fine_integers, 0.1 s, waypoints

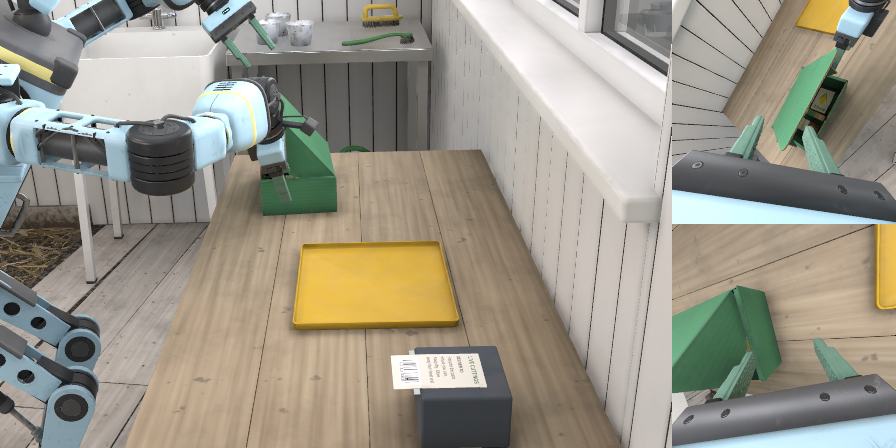R 577 -132 95, 25 30 -92, -14 -93 -34, 80. L 571 104 301, 54 -34 -77, -84 -14 -53, 55. Base. Camera 350 -1670 669, 19 90 -40, 97 -22 -3
57665,-13220,9468,-27797,2632,-3233,7962,57083,10444,30150,-20398,19653,-10018,5454,0,0,0

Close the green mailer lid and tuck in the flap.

57668,-13239,9464,-27815,2635,-3262,7922,57052,5384,29532,-17637,22235,-8726,5453,17,8,1
